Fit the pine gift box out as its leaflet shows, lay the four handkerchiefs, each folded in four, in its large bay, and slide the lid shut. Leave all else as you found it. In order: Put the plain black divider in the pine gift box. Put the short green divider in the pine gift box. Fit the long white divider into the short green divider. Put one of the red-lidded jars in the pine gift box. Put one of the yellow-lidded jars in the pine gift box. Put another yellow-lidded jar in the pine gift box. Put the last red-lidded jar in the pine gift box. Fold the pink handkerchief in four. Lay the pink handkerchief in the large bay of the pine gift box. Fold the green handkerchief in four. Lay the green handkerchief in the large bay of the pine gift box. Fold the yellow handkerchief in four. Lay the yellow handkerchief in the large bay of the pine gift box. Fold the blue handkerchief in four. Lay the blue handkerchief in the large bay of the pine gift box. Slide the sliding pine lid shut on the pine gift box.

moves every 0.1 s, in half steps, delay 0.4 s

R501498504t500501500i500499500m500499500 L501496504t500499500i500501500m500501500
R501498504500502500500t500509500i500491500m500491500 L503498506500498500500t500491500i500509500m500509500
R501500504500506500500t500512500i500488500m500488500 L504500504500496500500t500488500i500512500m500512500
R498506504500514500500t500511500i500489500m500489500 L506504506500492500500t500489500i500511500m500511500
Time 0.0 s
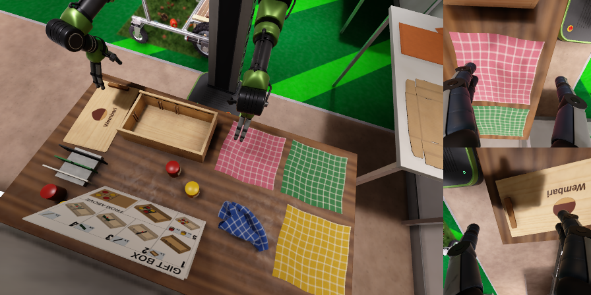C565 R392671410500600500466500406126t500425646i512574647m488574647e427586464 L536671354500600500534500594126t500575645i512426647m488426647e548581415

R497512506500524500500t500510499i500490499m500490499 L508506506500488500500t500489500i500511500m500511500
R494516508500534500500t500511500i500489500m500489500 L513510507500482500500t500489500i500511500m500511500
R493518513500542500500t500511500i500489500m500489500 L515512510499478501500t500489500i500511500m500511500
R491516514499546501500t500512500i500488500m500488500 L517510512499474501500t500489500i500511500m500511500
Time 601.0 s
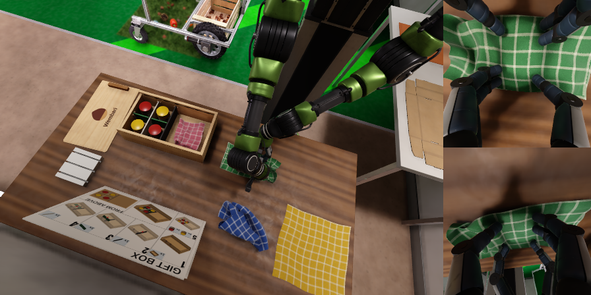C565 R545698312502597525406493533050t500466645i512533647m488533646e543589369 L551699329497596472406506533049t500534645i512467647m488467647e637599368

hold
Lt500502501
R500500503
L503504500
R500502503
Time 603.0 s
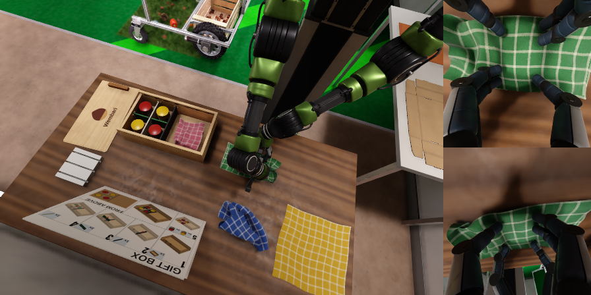C565 R545699312502597525406494533049t500467645i512533647m488533646e542589368 L551699329496596472406506533050t500534646i512467647m488467647e638599368

R500502503500500497500 L503502500500500503500
hold
R501500501 L501504501
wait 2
Rt500498500 Lt500501500
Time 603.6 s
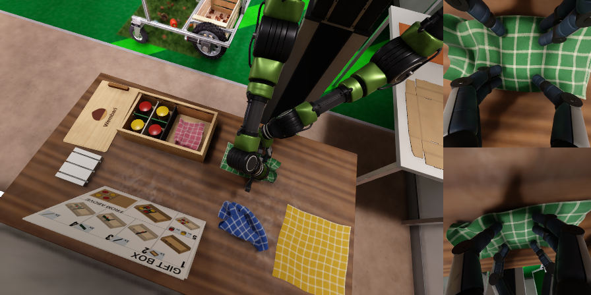C565 R545699312503597525406494533050t500466645i512533647m488533646e542589369 L551699329496596472406505533050t500534646i512467647m488467647e638599368

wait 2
R500500503t500504500i500495500m500495500 L501502501t500496500i500505500m500505500
Lt500495500
Rt500505500i500495500 Li500506500
Rt500505500i500495500m500495500 Lt500495500i500506500m500505500
Rt500505500i500495500 Lt500495500i500506500m500505500
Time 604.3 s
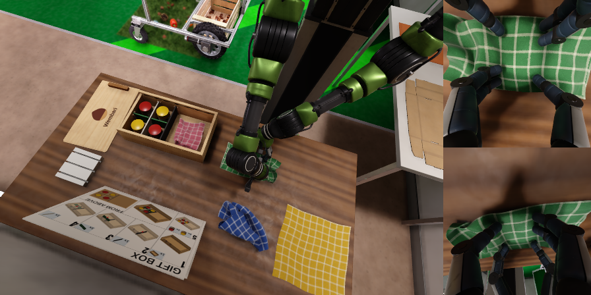C565 R545699312504597525406495533050t500466645i512533647m488533646e542589368 L551699329495596472406505533051t500535645i512467647m488467647e638599368

R500502503t500505500i500495500m500496500 Lt500495500i500506500m500505500
Rt500505500i500495500m500496500 Lt500495500i500506500m500505500
R501500501t500505500i500495500m500496500 Lt500495500i500506500m500505500
Rt500505500m500496500 Lt500495500i500506500m500505500
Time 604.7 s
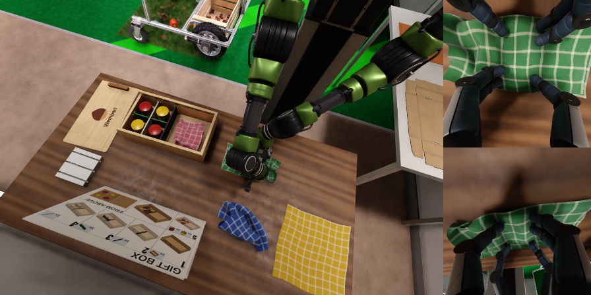C565 R545699312504597525406495533040t500470645i512527647m488527646e542589368 L551699329495596472406505533041t500530645i512474647m488469647e638599368

Rt500505500i500495500m500496500 Lt500495500i500506500
Rt500505500i500495500m500496500 Lt500495500i500506500m500506500
Rt500505500i500495500m500496500 Lt500495500i500506500
Rt500505500i500495500m500496500 Lt500495500i500506500
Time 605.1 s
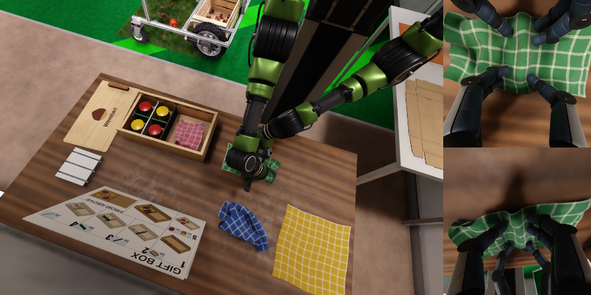C565 R545699312503597525406495533030t500476645i512523647m488522646e542589368 L551699329496596472406505533031t500524645i512481647m488470647e638599368

Rt500505500i500494500m500496500 L500500503t500495500i500506500
Rt500505500m500496500 Lt500495500i500506500m500501500
Rt500505500i500494499m500496500 L500502503t500495500i500506500
Rt500505500i500494499m500496500 Lt500495500i500506500
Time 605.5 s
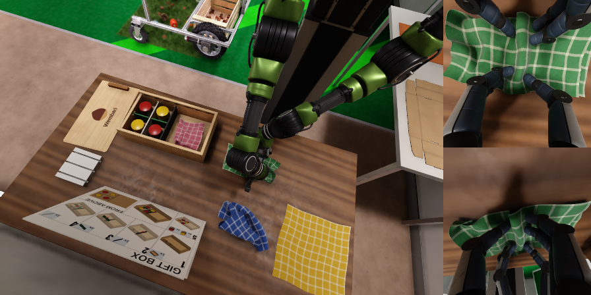C565 R545699312503597525406494533021t500481645i512521647m488518646e542589368 L551699329496596472406505533022t500518645i512488647m488470647e638599368

R503500503t500505500i500494499m500496500 L501502501t500495500i500506499
Rt500505500i500495500m500496500 Lt500495500i500505499
Rt500505500i500495500m500496500 Lt500494500
Rt500505500i500496500m500495500 Lt500493499
